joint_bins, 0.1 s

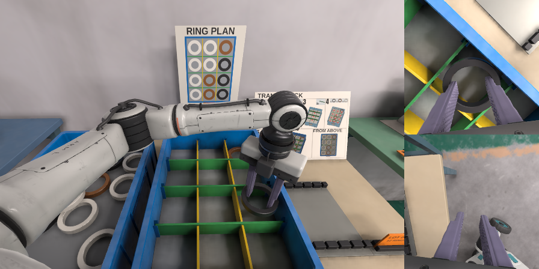R joints 105 84 -90 111 -83 103 -79, 370 -430 954, 0 0 -100, -96 -29 0, 28. L joints 82 17 -78 86 81 -98 58, 482 42 873, 1 0 -100, -17 -99 0, 48. Torso joints 305. Base. Camera 148 41 1291, 72 38 -58, 47 -89 0

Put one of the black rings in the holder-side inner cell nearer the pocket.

128 128 128 128 128 128 128 56 123 128 125 128 124 132 126 102 128 128 128 128
